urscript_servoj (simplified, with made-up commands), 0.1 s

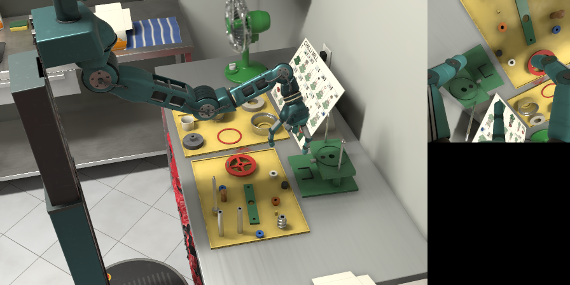R joints 8 54 59 -34 -93 -128, 639 -140 248, -6 1 -100, -36 93 3, 110, tips 0 -63 153, 55 32 153, -55 32 153. Torso joints 799. Base. Camera -1 -1308 1356, 23 73 -64, 94 -33 -4
servoj([0.1385, 0.9436, 1.0240, -0.5956, -1.6292, -2.2321])
rq_move(65)
set_thumb([0.000, -0.063, 0.153])
set_index([0.055, 0.032, 0.153])
set_middle([-0.055, 0.032, 0.153])
set_torso([0.799])
set_base([0.000, 0.000, 0.0000])

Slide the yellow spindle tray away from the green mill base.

servoj([0.1370, 0.9484, 1.0215, -0.5957, -1.6330, -2.2325])
set_thumb([0.000, -0.064, 0.153])
set_torso([0.779])
set_base([0.000, 0.000, -0.0001])
